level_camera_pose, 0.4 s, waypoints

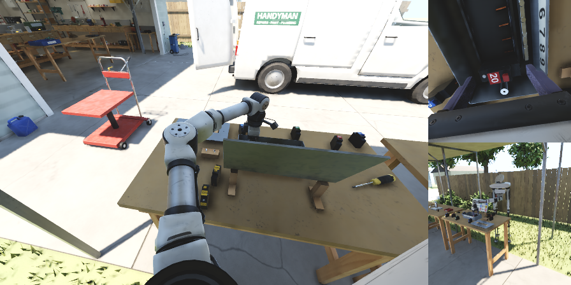R 178 505 581, 1 100 2, -17 2 -98, 96. Base. Head -20 41. Camera 592, 0 65 76, 100 0 0
R545626395501600502483502402096 B500500500 E500500

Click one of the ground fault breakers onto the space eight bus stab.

R532597386500600500491500400096
